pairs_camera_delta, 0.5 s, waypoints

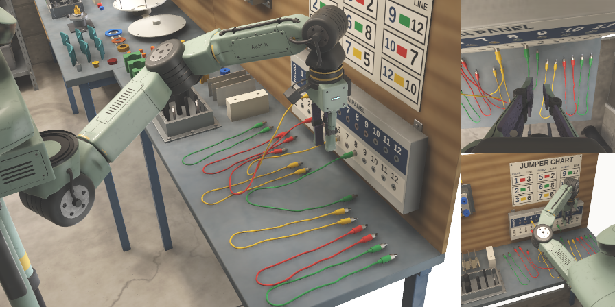R 201 -30 1159, 12 81 58, 28 53 -80, 18. Base. Camera 829, -9 -82 -56

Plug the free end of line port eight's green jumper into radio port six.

position x=+21 y=+94 z=+61 rotation rx=-0.3 ry=-0.1 rz=+0.0 | base forward=+0 left=+0 turn_left=+0.0
